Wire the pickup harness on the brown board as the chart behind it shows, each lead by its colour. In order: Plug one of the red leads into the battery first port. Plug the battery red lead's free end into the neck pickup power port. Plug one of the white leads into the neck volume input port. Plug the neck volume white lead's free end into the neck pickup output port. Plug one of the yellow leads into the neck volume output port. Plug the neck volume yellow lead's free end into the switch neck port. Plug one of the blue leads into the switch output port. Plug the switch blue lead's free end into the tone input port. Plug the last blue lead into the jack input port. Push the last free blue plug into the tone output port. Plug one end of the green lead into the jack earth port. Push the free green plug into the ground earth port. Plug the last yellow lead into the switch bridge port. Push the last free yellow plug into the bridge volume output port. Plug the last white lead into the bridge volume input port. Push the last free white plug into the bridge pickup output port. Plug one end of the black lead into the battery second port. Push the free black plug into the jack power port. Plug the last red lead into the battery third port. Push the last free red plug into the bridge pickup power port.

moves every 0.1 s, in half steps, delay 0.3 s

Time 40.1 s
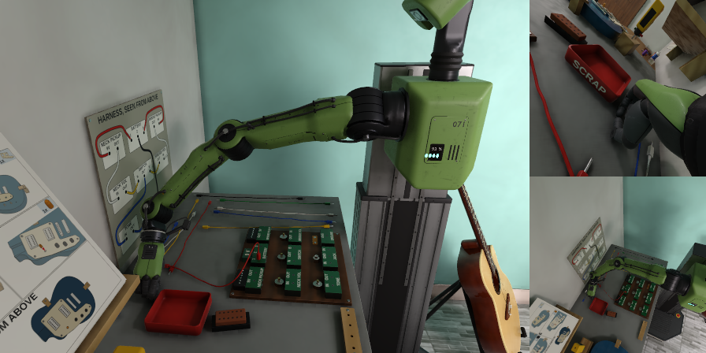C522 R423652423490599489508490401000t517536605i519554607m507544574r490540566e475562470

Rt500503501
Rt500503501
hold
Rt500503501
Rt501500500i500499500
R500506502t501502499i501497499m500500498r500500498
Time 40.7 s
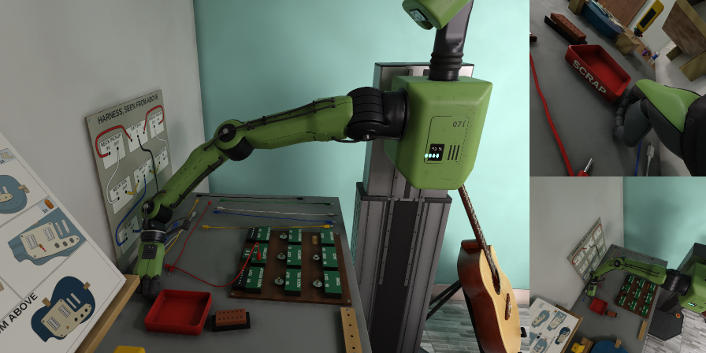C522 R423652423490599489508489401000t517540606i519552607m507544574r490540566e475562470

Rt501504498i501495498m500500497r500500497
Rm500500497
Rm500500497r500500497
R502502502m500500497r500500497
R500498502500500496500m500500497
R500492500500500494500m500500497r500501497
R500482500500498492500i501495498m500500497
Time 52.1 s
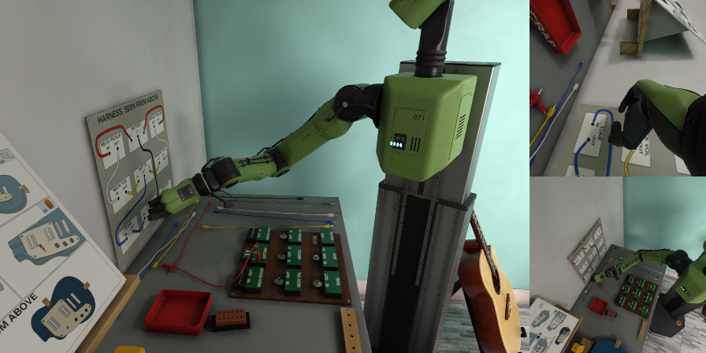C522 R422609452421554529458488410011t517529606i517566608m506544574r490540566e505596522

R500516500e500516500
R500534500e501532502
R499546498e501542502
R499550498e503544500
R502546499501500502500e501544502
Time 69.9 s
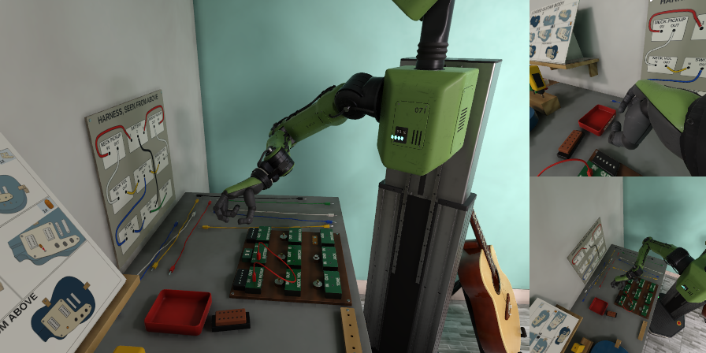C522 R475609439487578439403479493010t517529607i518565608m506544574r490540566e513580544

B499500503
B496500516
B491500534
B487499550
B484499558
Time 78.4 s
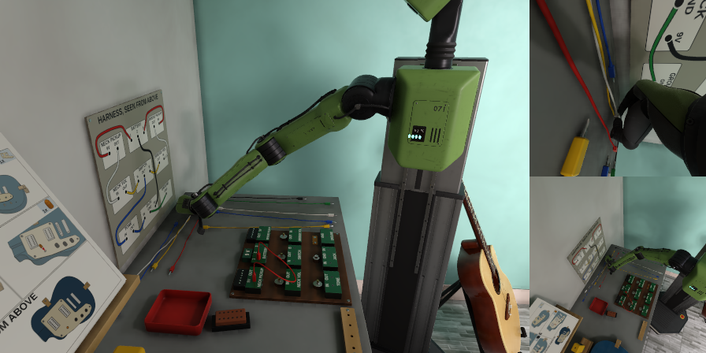C522 R429647531514558580404489525000t517535606i519556608m507544566r490541558e501584519

R500478500506502500500
R500492500
hold
hold
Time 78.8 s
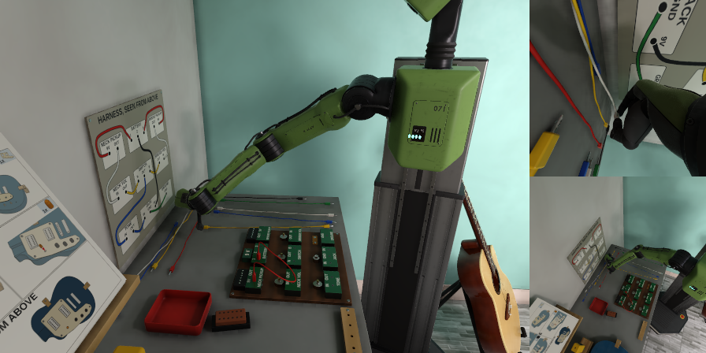C522 R429639531516551584404488525000t517535606i519555608m507544566r490542559e500581519

hold
R502490499e500490500
R502474499e500474500
R501464502e500464500
R501466502e500466500
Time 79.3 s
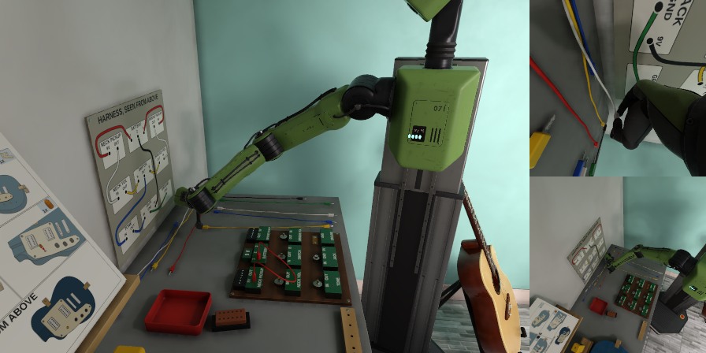C522 R429638531516550585404488525000t517535606i519556608m507544567r490542559e499581519

R503478501e500478500
hold
hold
hold
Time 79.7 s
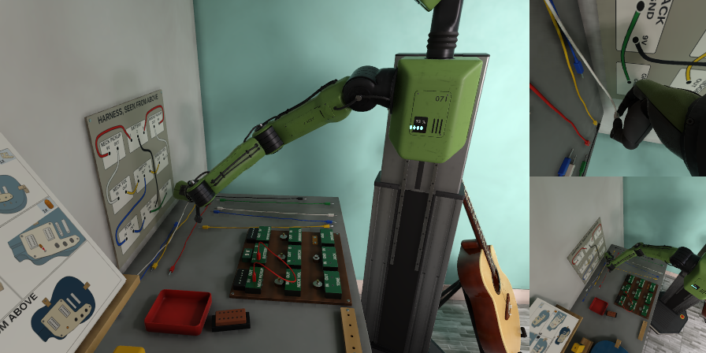C522 R429632531516550585404488525000t517535606i519556608m507544567r490542559e499574519

hold
hold
R521484478507494497500t501505497i501495497m500500501r500500501
R544470454511488496500t501508496i502492496m499500500r499500500
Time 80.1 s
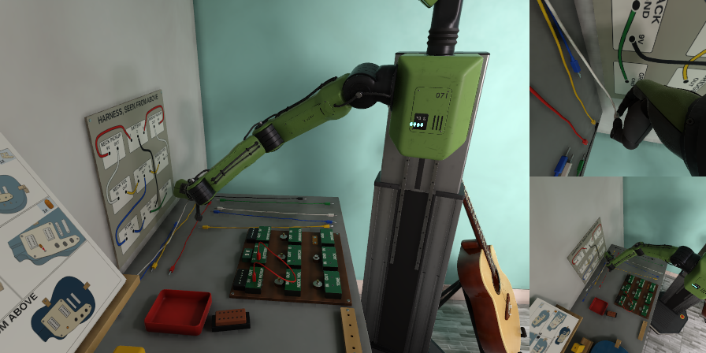C522 R429631531516550585404488525000t517535606i519556608m507544567r490542559e500573519

R559466437511480495500t501511494i502489493m500501498r500501498
R564466429507474495500t501513493i502487492
R558472425500470496500t502515492i501486491m500500497r500501498
R546478423494468496500t502517490i499484489m500500498r500501498
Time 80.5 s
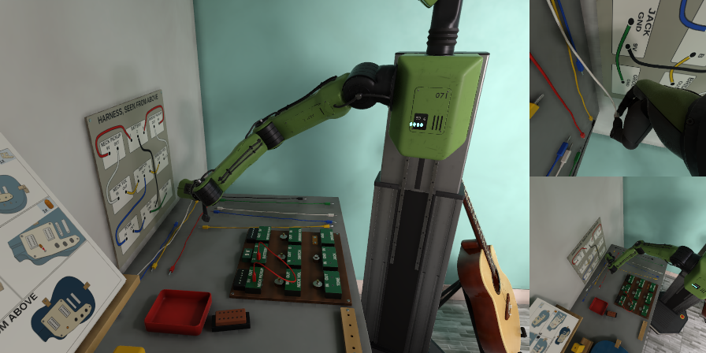C522 R435627524511546588402489518000t518536606i520555608m506544567r490542559e500571522

R536482423490468496500t503518489i502482487
R526484427486468497500t504520487i505480485
R519484430485468500500
R515484429483468500500
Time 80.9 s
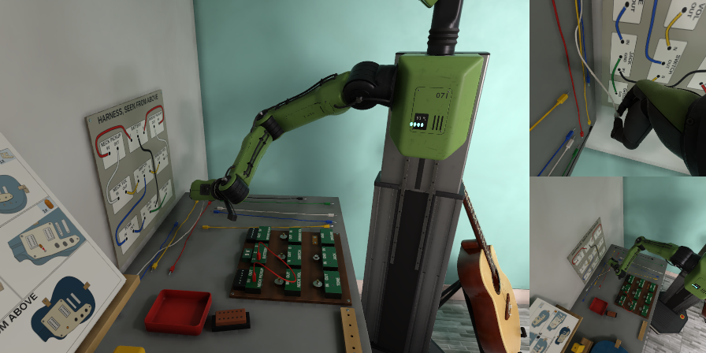C522 R445621508491547588400492494000t517536606i519555609m506545563r490543556e500566527

R513486430482468499500
R513486430484468498500t504517490i504483488m500501499r500500499
R515486431484468498500t503512493i503487491m500501498
R517486430483468496500t502509495i502490493
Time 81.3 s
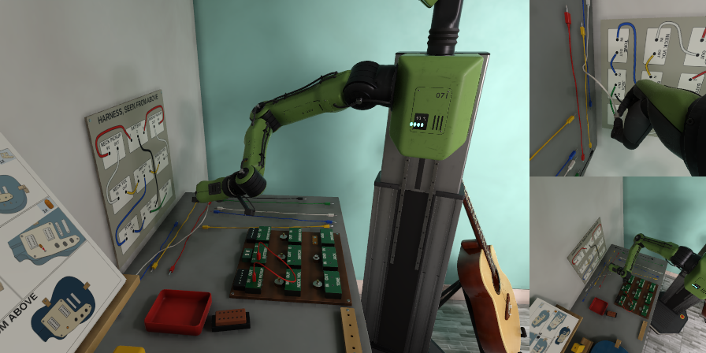C522 R449618492471557577405490471000t517536606i518555609m506545563r490543556e498560528

R520488432485468495500t502509495
R524488432485468495500m500500501
R532490435486468493500
R539492437487466490500
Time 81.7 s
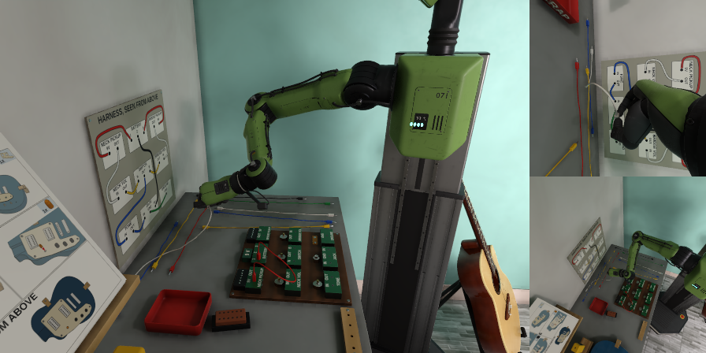C522 R451615476455566560415488449000t517536606i518555609m506546561r490543555e494553527

R548496442488468487500
R555500445490468485500t503512494i503488492r500500501
R561504449491470482500t502510495i502490494e482460471
R566508454492470480500t502512494i502488492e484466470
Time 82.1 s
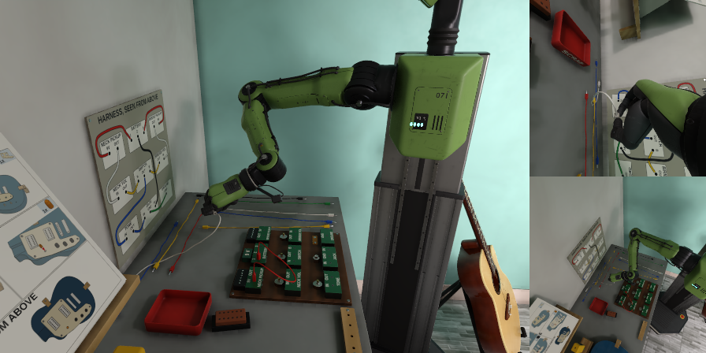C522 R458613461447574540429487431000t517536606i519555609m506546562r490543555e489543523

R566510456491472478500t502511494i502489493e490480480
R564508457488474477500t502512494i502488492e493482481
R562506456488476475500t501511494i498489492r500500499e488472470
R559506454487478473500t502511494e488466464
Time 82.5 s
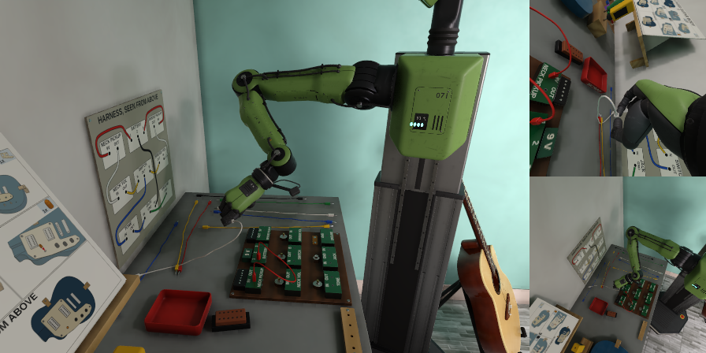C522 R472614450450584523445490417000t518536606i521555609m506546563r490543556e485534517

R557504455486484471500t503514492i502486490
R557502460485488469500t503516491i502485489
R557502466487490468500t503515491
R558502472488494466500t502512493i502488492
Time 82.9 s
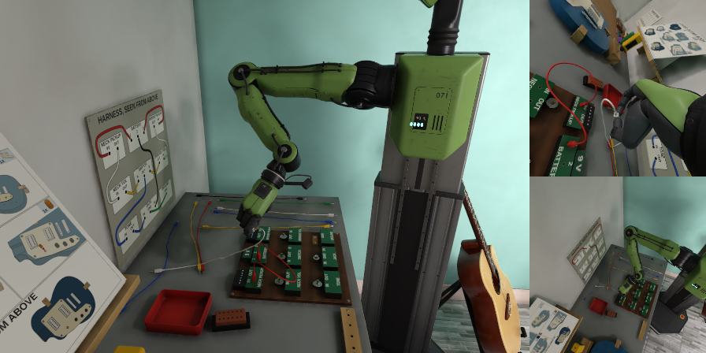C522 R486616439465593507458491409000t518536606i521555609m506546563r490543555e483529511

R556502479490498465500t502511494i502489493m500500499
R555504486494502464500
R553506493497504465500t501509495
R550508501499508466500m500500501
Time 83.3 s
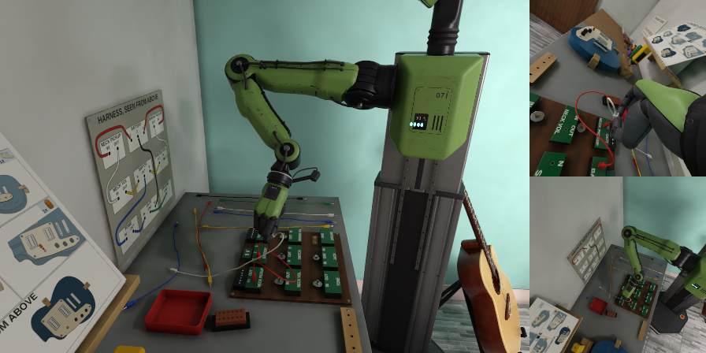C522 R500616432489599497462493408000t518536606i520555609m506546563r490543555e481523504

R547514509504512466500t502510494
R542518518506516467500t503510494
R537520522510520470500
R534522525511522474500t502510495i495492495r500500501
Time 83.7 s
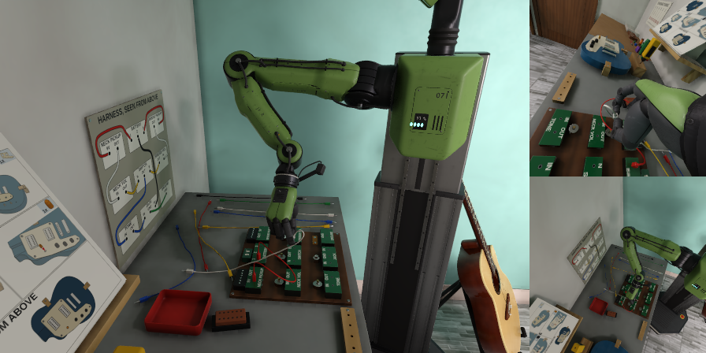C522 R513618432519598495456504410000t517536606i526553608m506546562r490543555e480520499

R527522530513524478500
R518522529512526482500
R500518522506530489500i500489493
R484512513500534496500
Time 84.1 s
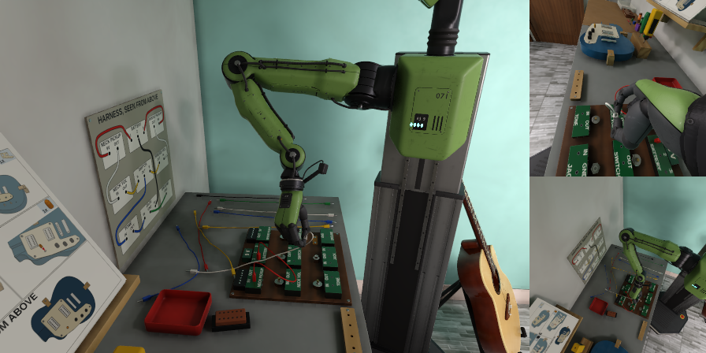C522 R521622437536593497445519418000t517536606i522554609m506546563r490543556e480521496

R477508512499536498500
R475508512500536500500
R473508513498536501500
R473506513494534502500
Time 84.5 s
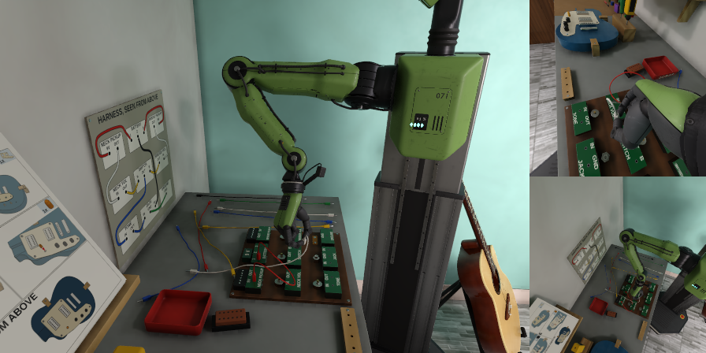C522 R520625441542590491429526434000t517536606i519555609m506546563r490543556e480524498

R470502506487526505500
R469500498480516510500
R477504490477514512500
R489510483476512510500t502513493i503488492
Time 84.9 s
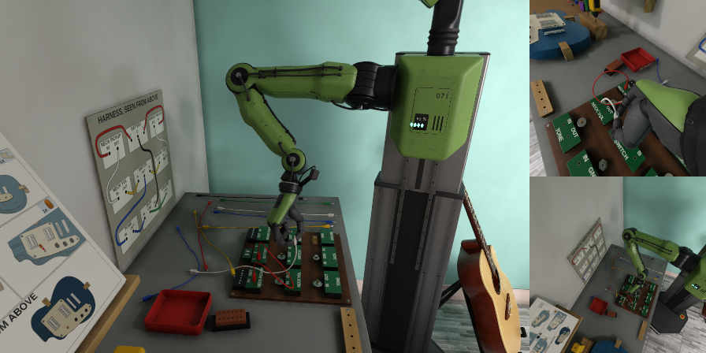C522 R514627443538590478415524454000t517536606i519555609m506546563r490543556e481529507

R500514472477512507500t502516491i503485490
R505520455475506508500
R508524439471500508500t501511494i502489493m500500499r500500499
R511528442477500507500t502513493i503487491
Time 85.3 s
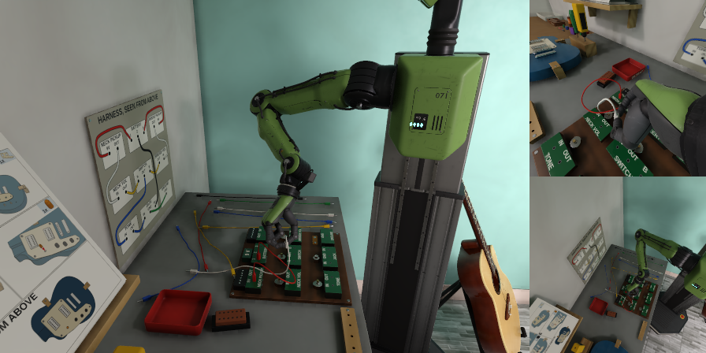C522 R509629439527586457408509461000t517536606i519554609m506546563r490543556e505560537

R512528454486502508500t502515492i502485490
R512522467493502505500i502485489
R510516477496502501500t502511494i502488492
R506508487t502510495i502489493
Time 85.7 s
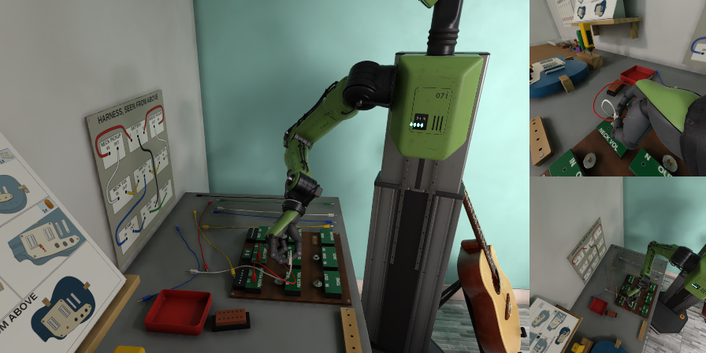C522 R511634428523580444408499461000t516536606i519555609m506546562r490543555e526583539

hold
Rm500500501
hold
hold
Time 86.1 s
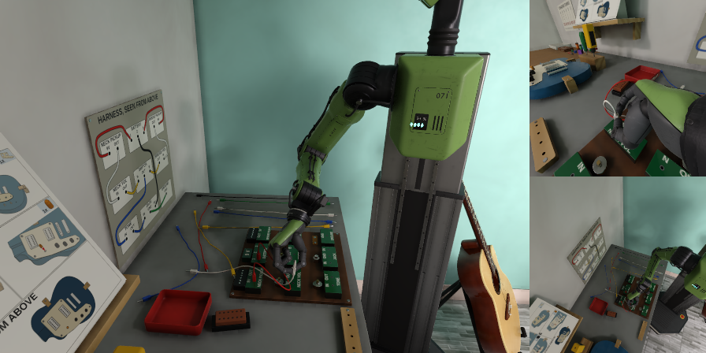C522 R513636424521579442408497462000t517536606i521554609m506546562r490543555e538593534

R500500500
hold
hold
R500504500500506494500
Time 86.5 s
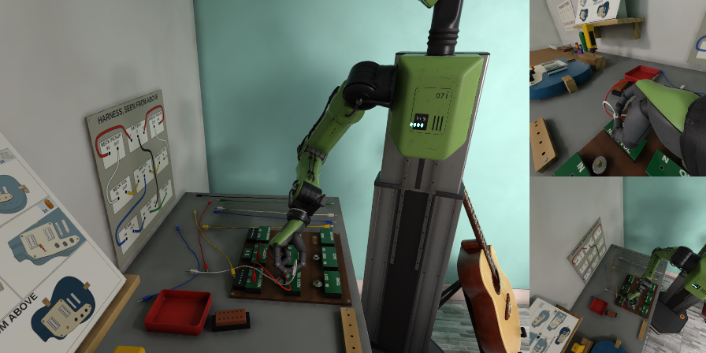C522 R512636424521579442408497462000t516536606i522554609m506546563r490543555e538593534

R500506500499514487500
R502508499498518486500
R502508499498518484500
R500508500498518486500
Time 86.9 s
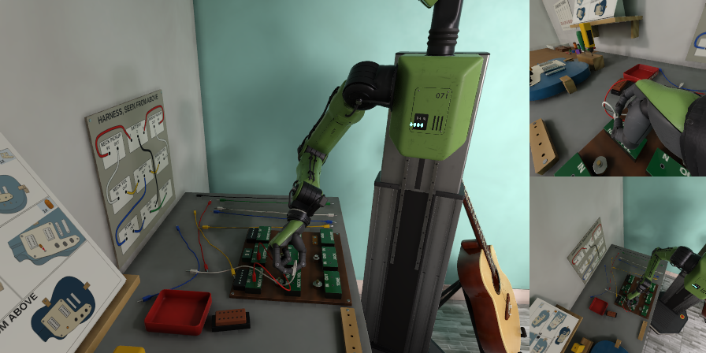C522 R512637424521578441406499465000t516536606i522554609m506546563r490543555e538594534

R500506500499514487500
R503506501499508492500
R503508501
R500510500
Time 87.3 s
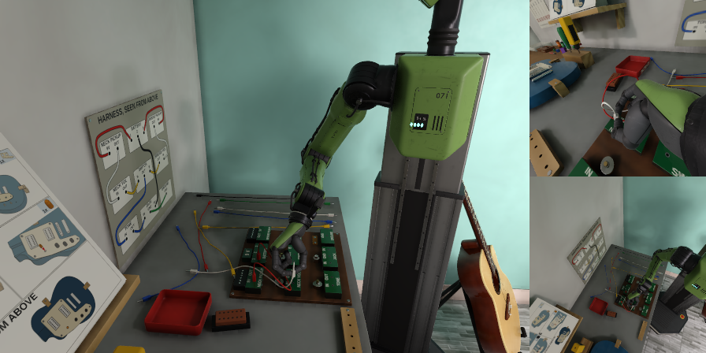C522 R513639424522575437403510478000t516536606i522554609m506546563r490543555e541596532

R500508500
R500508500
R500510500
Rt502512494i499489493r500500501
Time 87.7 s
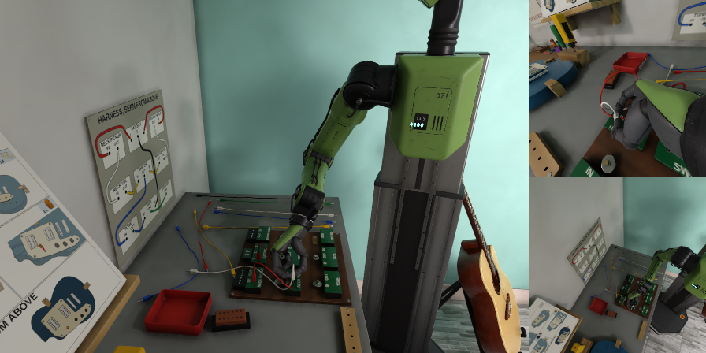C522 R513640424522574436403512480000t516536606i522554609m506546563r490543555e543597532

Rt503514492i500487491
Rt503516491i500485490
Rt504518490i502483488
Rt504520488i504481486
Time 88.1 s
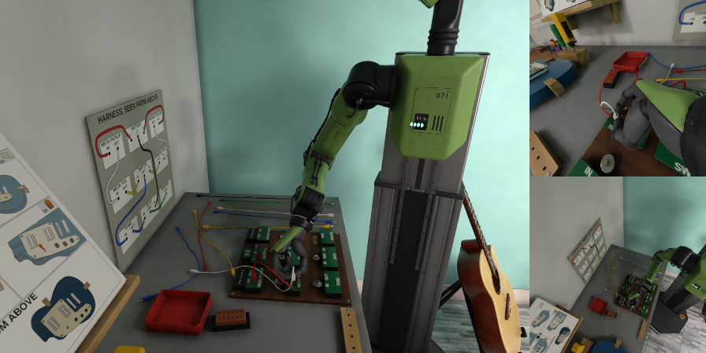C522 R513641424522574436403512480000t516536606i521554608m506546563r490543556e543597532

Rt504521486i504479484
R503508501
R503510503
R503510501
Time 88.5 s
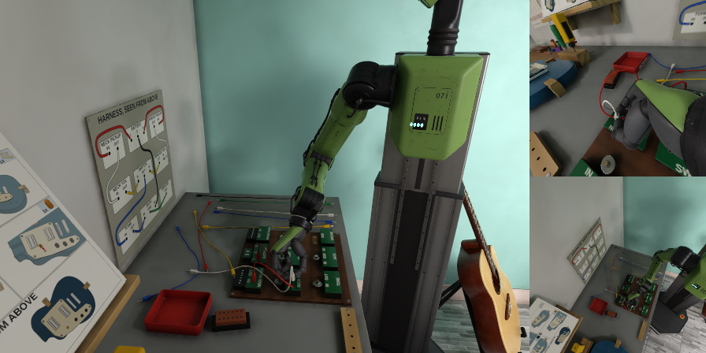C522 R513641423522574436403512480000t516536606i519555609m506546563r490543556e543597531

R503510503
hold
hold
R506506504
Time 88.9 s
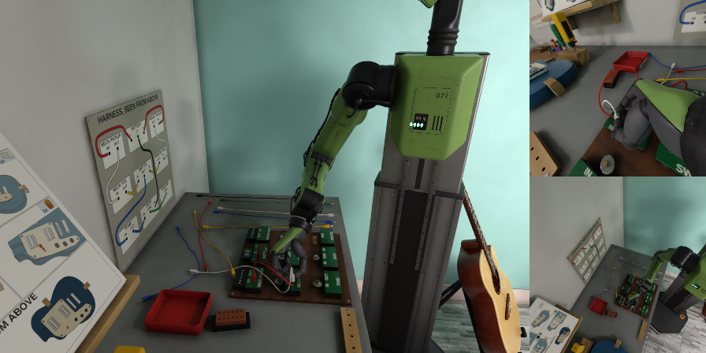C522 R513642423522574436403512480000t516536606i519555609m506546563r490543556e544598531

R507502506502500499500
R507504506
R507506506502500499500
R504508505
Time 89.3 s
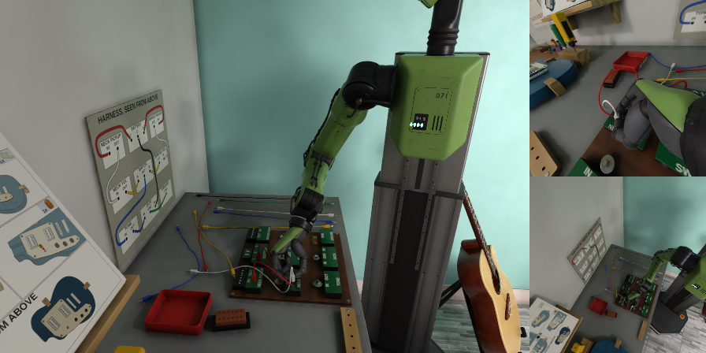C522 R513642424523574436403512480000t516537606i519555609m506546563r490543556e544597531

R500508504
R501508502502502499500
R502508499
R504508499
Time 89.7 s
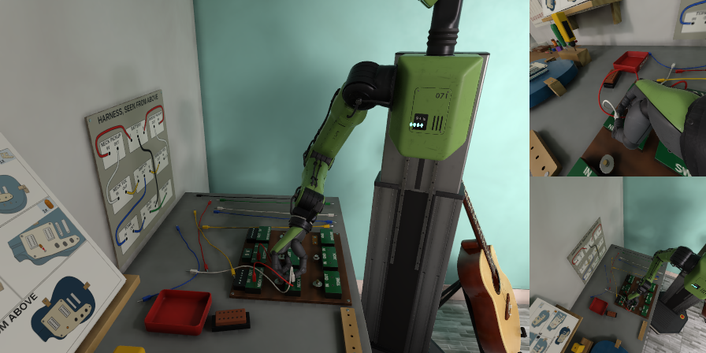C522 R513642424522574436403512479000t516537606i519555609m506546563r490543556e544597532

R506508500
R508510503
R507510506502498499500
R504508505502500499500
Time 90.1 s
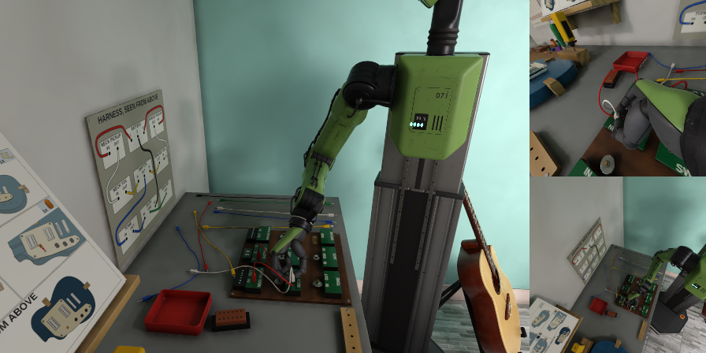C522 R513642423522574436403512480000t516537606i519555609m506546563r490543556e544598531

R503510503
hold
hold
R501504502502500499500
